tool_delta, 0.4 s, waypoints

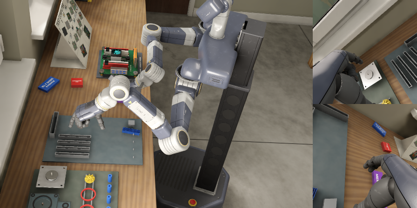R -9 1185 1340, 0 100 0, -92 0 39, 90, tips 15 -6 125, 24 99 125, 7 99 126, -10 41 66, -22 39 60. L -146 1041 1024, -1 100 -1, 100 1 3, 72, tips 15 13 123, 15 -106 123, 6 -43 74, -10 -40 66, -21 -39 59. Base. Camera 1293, 7 66 75, 99 -11 0

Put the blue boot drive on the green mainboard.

R501499500500500500499t500500500i500500501m500500500l501499499 L498501500500500500501t500500500i500499500m500500500r500500500l500500499 B502501597
